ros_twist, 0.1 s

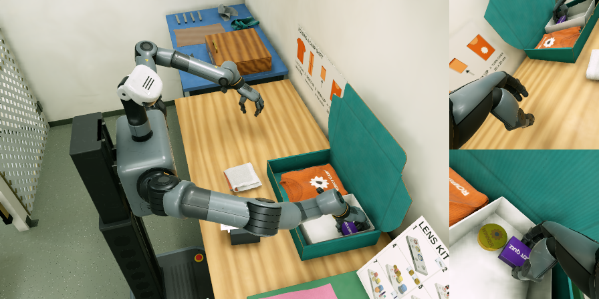R 714 -251 31, -1 -5 -100, 100 -2 -1, 51, tips 17 11 123, 26 79 125, 6 78 124, -15 78 121. L 514 370 161, -2 0 -100, -87 49 1, 39, tips 16 -19 123, 26 -75 125, 6 -75 125, -15 -75 121. Base. Camera 150 -935 1214, 12 71 -69, 97 -23 -6

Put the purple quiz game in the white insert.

right_twist: {linear: {x: -0.003, y: -0.001, z: -0.018}, angular: {x: 0.00, y: 0.00, z: 0.00}}
right_gripper: {position: 0.036}
right_thumb: {thumb_x: 0.000, thumb_y: 0.000, thumb_z: 0.000}
right_index: {index_x: 0.000, index_y: 0.000, index_z: 0.000}
right_middle: {middle_x: 0.000, middle_y: 0.000, middle_z: 0.000}
right_ring: {ring_x: 0.000, ring_y: 0.000, ring_z: 0.000}
left_twist: {linear: {x: 0.000, y: 0.000, z: 0.000}, angular: {x: 0.00, y: 0.00, z: 0.00}}
left_gripper: {position: 0.040}
left_thumb: {thumb_x: 0.000, thumb_y: 0.000, thumb_z: 0.000}
left_index: {index_x: 0.000, index_y: 0.000, index_z: 0.000}
left_middle: {middle_x: 0.000, middle_y: 0.000, middle_z: 0.000}
left_ring: {ring_x: 0.000, ring_y: 0.000, ring_z: 0.000}
cmd_vel: {linear: {x: 0.000, y: 0.000}, angular: {z: 0.00}}
